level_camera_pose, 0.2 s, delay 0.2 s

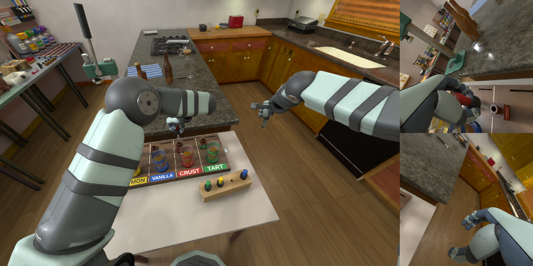R 257 391 457, 0 100 0, 22 0 98, 46, tips 12 10 104, 20 68 106, 6 68 106, -9 34 55. L -102 467 474, -1 100 -1, 87 0 -49, 22, tips 13 -22 104, 20 -56 105, 5 -56 105, -8 -36 47. Base. Camera 642, 0 71 70, 100 0 0
R564598364500600500522500598046t500500500i500500500m500500500r500500500 L475617369499600499587500451022t500500500i500500500m500500500r500500500 B500500500

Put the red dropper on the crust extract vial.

Ri500501500 L474623369499600500588501452007t502484495i499507498m500507497
